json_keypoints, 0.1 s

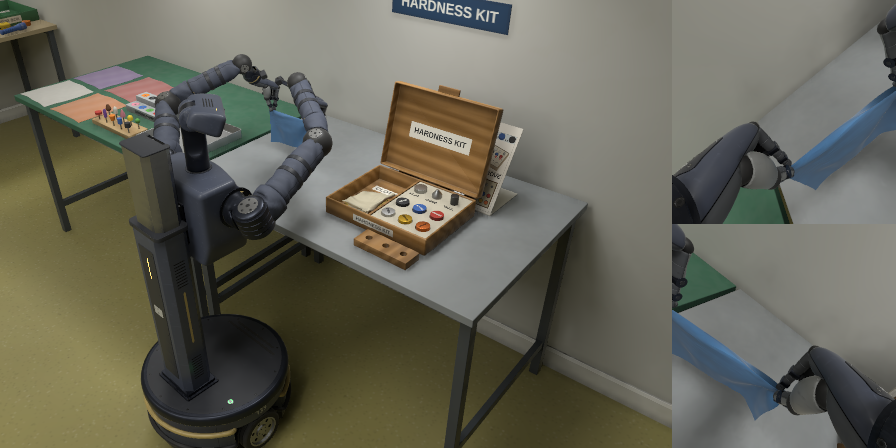R 634 112 160, -1 7 -100, 99 13 0, 0, tips 15 39 125, 17 53 126, 7 45 63, -10 43 56, -22 42 51. L 627 328 162, 0 -7 -100, -100 5 0, 0, tips 15 -40 125, 16 -53 126, 6 -45 63, -10 -43 56, -22 -42 51. Base. Camera -859 -1468 1123, 60 59 -55, 69 -72 -1
{"right": {"points": [634.4, 104.2, 279.4, 623.6, 111.1, 159.6, 643.4, 113.6, 159.7], "thumb": [15.1, 39.3, 125.2], "index": [16.8, 52.7, 126.0], "middle": [6.6, 44.8, 62.6], "ring": [-9.6, 42.8, 55.9], "little": [-21.9, 41.7, 50.7]}, "left": {"points": [627.3, 336.8, 281.4, 617.1, 328.5, 161.8, 637.0, 327.5, 161.8], "thumb": [14.8, -40.3, 125.3], "index": [16.2, -53.5, 126.2], "middle": [6.4, -44.9, 62.5], "ring": [-9.9, -42.6, 55.8], "little": [-22.1, -41.8, 50.9]}, "base": [0.0, 0.0, 0.000]}

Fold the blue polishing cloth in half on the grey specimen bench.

{"right": {"points": [634.6, 80.5, 281.2, 623.3, 87.0, 161.5, 643.1, 89.6, 161.4], "thumb": [17.1, 64.5, 114.5], "index": [21.0, 27.7, 114.3], "middle": [6.6, 44.8, 63.0], "ring": [-10.1, 42.4, 56.0], "little": [-21.4, 41.3, 51.3]}, "left": {"points": [625.7, 312.5, 282.2, 615.5, 304.1, 162.5, 635.4, 303.2, 162.6], "thumb": [17.7, -65.5, 114.8], "index": [21.1, -29.1, 115.5], "middle": [6.5, -44.7, 63.1], "ring": [-10.0, -42.1, 56.0], "little": [-21.7, -41.9, 50.9]}}
